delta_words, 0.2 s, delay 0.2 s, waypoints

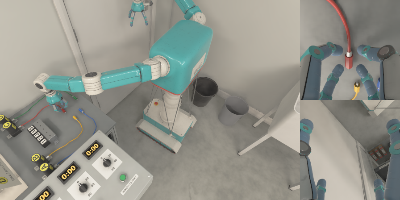R -55 708 1172, 0 100 0, -56 0 -83, 126, tips 0 -73 123, 72 0 123, 0 72 123, -72 0 123. L -507 954 608, 9 99 -9, -3 9 100, 34, tips 0 24 123, 23 0 123, 0 -23 123, -23 0 123. Base. Camera 982, 3 82 58, 100 -4 0

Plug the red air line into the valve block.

R right 0 tipaway 0 L left 1 down 10 near 1 tipaway 0 close 1t500500500i500500500m500500500r500500500 B500500500
